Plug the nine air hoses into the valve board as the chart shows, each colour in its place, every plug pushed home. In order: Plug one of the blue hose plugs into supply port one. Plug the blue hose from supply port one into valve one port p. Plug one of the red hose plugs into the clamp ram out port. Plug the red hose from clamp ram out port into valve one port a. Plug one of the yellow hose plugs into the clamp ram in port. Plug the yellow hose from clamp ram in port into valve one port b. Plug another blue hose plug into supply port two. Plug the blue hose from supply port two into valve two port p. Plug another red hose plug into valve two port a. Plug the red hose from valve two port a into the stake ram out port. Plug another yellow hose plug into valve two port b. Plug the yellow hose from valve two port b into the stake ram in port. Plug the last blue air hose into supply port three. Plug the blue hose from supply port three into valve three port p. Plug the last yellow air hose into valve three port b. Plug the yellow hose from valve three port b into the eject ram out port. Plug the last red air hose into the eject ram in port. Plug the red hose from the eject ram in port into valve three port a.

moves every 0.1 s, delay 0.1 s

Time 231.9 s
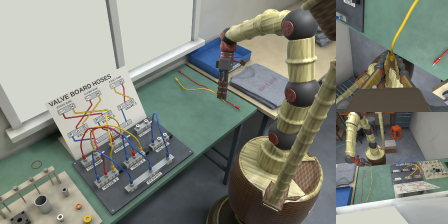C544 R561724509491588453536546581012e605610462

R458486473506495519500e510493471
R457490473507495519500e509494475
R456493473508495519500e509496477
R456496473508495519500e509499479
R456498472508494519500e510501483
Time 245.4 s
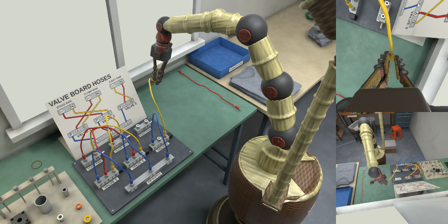C544 R480716528482597484411491544012e572621475

R479496449480503508500
R479503449480504508500
R479511449480504507500
R479522453480503507500
R480530458480503507500
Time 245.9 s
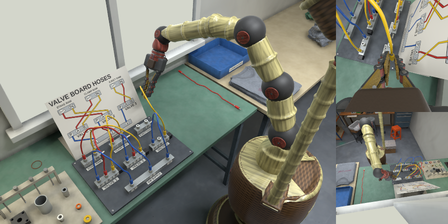C544 R469718502469584455415496552012e570622473

R484537467481503507500
R488538475484503506500
R493535484489502504500
R496528490
R500517495
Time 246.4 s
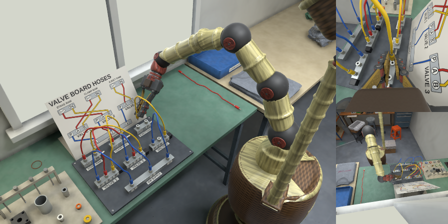C544 R461736488460566437417503555012e560631479

hold
R502499500
R501499500499500500500
hold
hold
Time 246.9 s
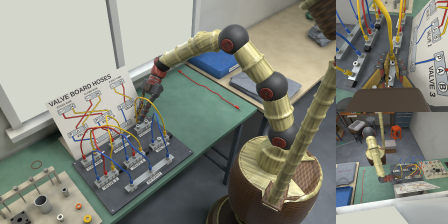C544 R461740487460566436417503556012e559633480

hold
R502498500
hold
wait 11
R502503500500500501500
R502507500500500502500
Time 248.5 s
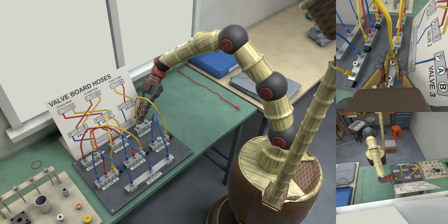C544 R461740487460565436417503556012e559633480

R502508500
R501504500
R501503500
R501503500
hold
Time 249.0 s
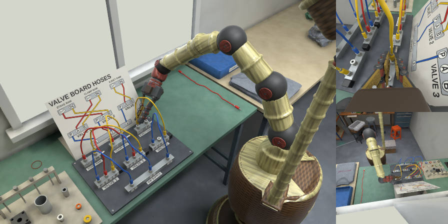C544 R461743487459565436417502556012e558635481

R502500500
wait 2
R502499500500500500500
hold
R502504500
R502509500
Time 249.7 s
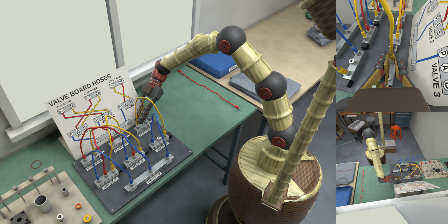C544 R461744487458564436417501556012e557635482

R502513499
R503513499
R503513499
hold
hold
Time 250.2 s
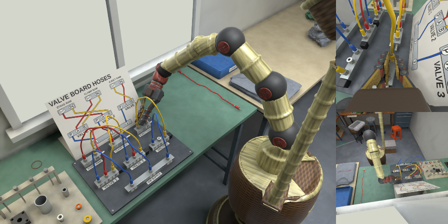C544 R461747487457563435417500556012e556637483

R502503499
R501498500501500498514
R501497500501500498510
hold
hold
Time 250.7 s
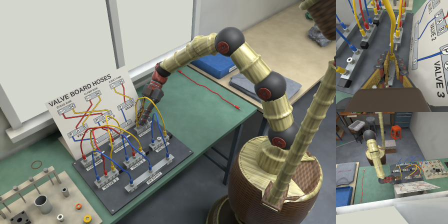C544 R461747487458564436417502556015e556637483

hold
hold
R503496501
R509488510
R516479520500500499500
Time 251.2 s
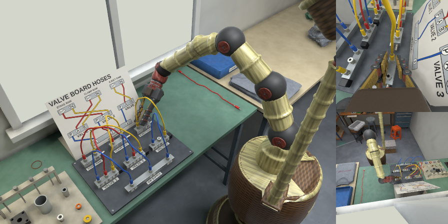C544 R462746488458564436417502556022e557636482

R526473526498503494500
R533474525496506488500
R538478523495508484500
R541482520495508483500
R544485518495508482500
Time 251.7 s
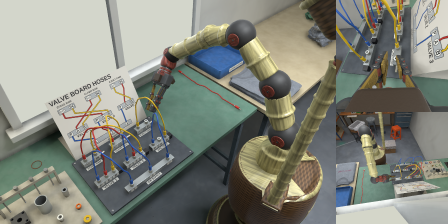C544 R477735500464568436424519563022e566630484

R545486517496509482500
R546489517496509482500
R546491516496509482500
R546492516496509482500
R546493515497509482500
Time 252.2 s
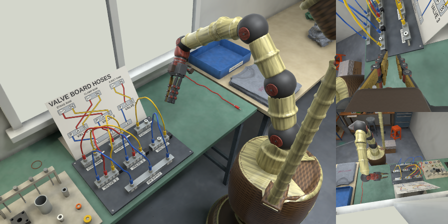C544 R500729509474572436446544571022e576625485

R546494515498509482500
R546494515498509482500
R546495515498509482500
R546497516499509482500
R546498516499510482500
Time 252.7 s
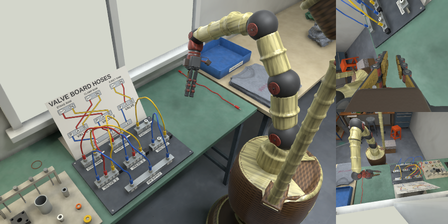C544 R524727517486576436475559576022e584622485

R546499515499510482500
R546501515500510482500
R545502515500510482500
R545504516500510482500
R544505517501509482500
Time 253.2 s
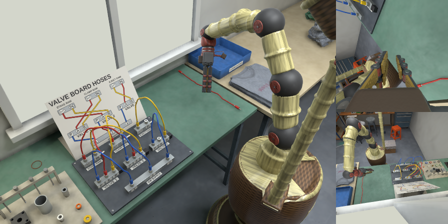C544 R547727526498578437508563577022e590621488

R543508517501509482500
R543510517502510482500
R542513516502510482500
R541516516503510483500
R539520515503510483500
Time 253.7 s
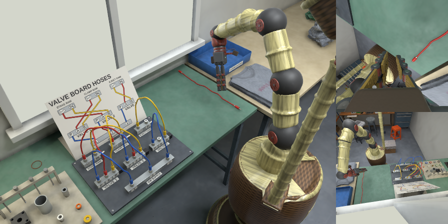C544 R567732534509578438537555574022e594624494

R537524514504510482500
R533530509504510482500
R529534504504509483500
R522536497504507486500
R514532492504505490500
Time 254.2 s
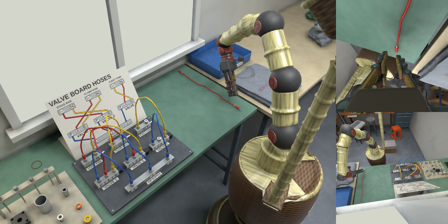C544 R586748541522576439566534566022e596630503

R507519492502503494500
R503506496
hold
Re497497504
hold
